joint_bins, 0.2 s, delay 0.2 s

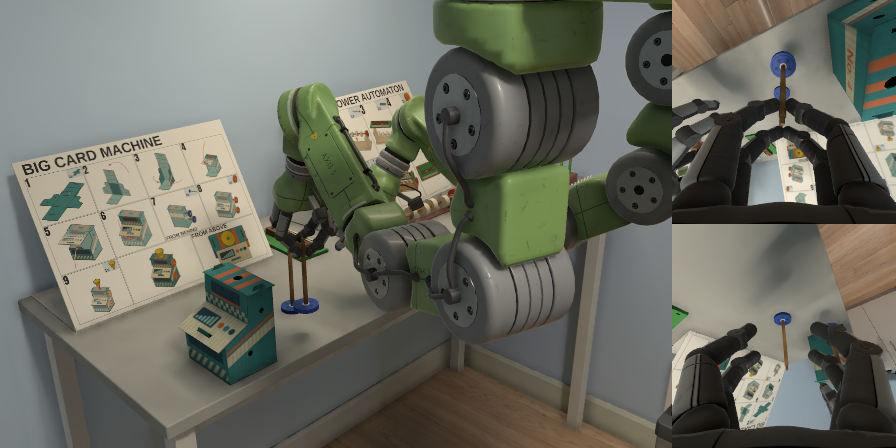R joints 2 5 39 74 73 -124 -94, 593 -97 928, 27 47 -84, -82 57 6, 59, tips 18 -38 147, 18 37 146, -18 38 147, -18 -38 147. L joints -18 -2 63 60 48 -128 -50, 577 29 967, 30 -13 -94, 41 91 0, 3, tips 19 7 147, 18 -12 147, -18 -7 146, -18 5 146. Torso joints 707. Base. Camera -249 721 1426, 68 -64 -37, -69 -72 -3

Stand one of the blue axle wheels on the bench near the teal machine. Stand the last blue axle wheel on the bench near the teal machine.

136 126 126 127 139 124 112 121 128 128 128 128 128 128 128 128 128 128 128 128 128 130 122 127 124 136 124 0 128 128 128 128 128 128 128 128 128 128 128 128 128 128 128 128
